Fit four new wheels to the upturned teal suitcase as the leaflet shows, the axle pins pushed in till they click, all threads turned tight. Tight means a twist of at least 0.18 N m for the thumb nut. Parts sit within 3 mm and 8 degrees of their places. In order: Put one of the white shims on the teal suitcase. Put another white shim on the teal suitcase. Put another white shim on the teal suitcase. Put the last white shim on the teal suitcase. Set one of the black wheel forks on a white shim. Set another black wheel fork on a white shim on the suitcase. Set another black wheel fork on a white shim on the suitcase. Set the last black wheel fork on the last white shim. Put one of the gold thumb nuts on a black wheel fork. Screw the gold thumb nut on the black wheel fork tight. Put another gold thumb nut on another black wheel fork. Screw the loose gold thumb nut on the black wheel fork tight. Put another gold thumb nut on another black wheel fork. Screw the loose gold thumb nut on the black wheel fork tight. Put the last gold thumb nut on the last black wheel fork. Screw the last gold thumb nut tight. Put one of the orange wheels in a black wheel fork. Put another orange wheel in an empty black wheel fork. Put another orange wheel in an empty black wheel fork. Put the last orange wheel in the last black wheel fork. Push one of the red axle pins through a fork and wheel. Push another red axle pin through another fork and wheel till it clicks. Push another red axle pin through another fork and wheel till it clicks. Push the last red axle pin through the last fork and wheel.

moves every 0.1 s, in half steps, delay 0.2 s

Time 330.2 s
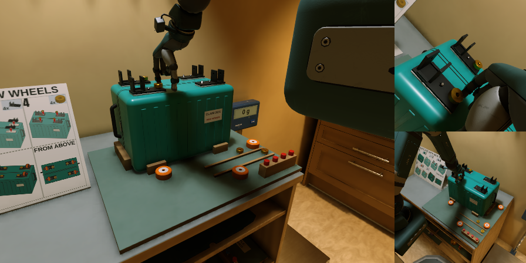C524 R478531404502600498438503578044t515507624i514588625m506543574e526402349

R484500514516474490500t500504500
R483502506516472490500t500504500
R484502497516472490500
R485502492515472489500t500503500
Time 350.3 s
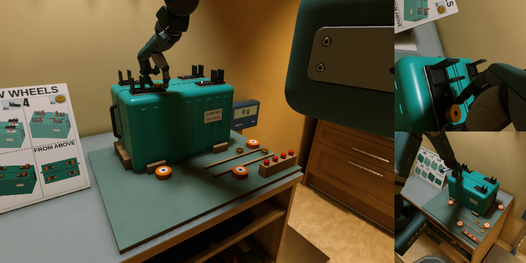C524 R471531407513596524412500548020t515523624i515571625m506543574e522405349

Rt500503500
Rt500503500i500495500
Rt500504500i500495500
Rt500504500i499500500
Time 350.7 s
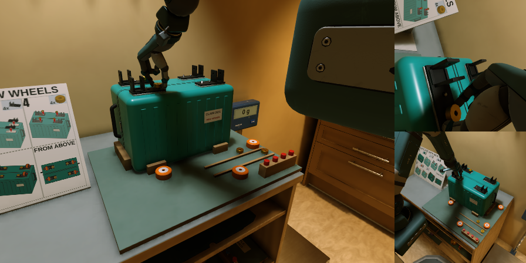C524 R471531407513596524412500548013t515526624i515566625m506543574e522405349

Rt500505499i500495498m500500499
Rt501511497i502488496m500500497
Rt501516495i503483494
Rm500500497
Rt502516495i503484495m500500497
Ri502484495m500500497
Rm500500497
hold
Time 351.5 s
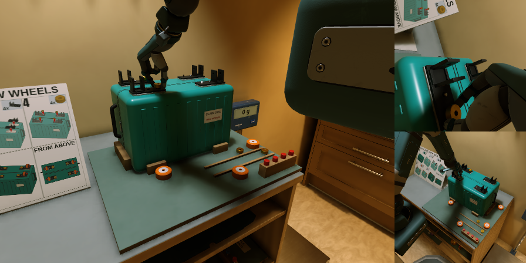C524 R471531407513596524412500548010t515529624i516563625m507544569e522405349

R500500500498502501500m500500497
R501500502493512504500
R503498503486522509500m500500497
R504498505483530512500
R504498505482532515500t504516495m500501498
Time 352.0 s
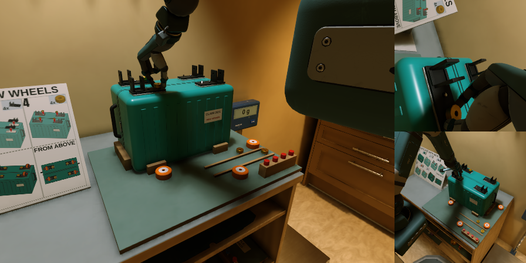C524 R471531407512597520415500553010t514528624i515563625m507544566e523405349

R503498503484530514500
R503500503484530514500
R503500503486530515500
R505498503488528515500t507516495m500501499
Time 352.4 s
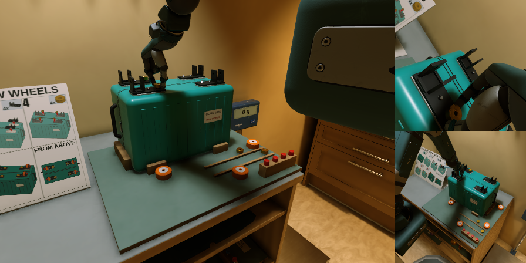C524 R471531407505600505428500570011t512528624i515563625m507545564e523405350

R503500501492518509500
R503500501497508503500
hold
hold
